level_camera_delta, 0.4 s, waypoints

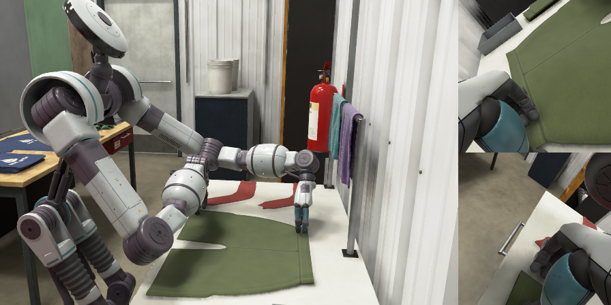R -126 682 1626, 0 100 -1, 13 1 99, 50, tips 20 22 153, 30 93 154, 6 93 154. L 277 681 1456, 0 100 -1, 13 1 99, 48, tips 21 -23 153, 30 -91 154, 6 -91 154. Base. Camera 1502, 0 26 97, 100 0 0

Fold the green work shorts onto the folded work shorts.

R501504499501500500494t501505500i500498500m500499500 L501505501502500500495t500494499i500502500m500500500 B500500500
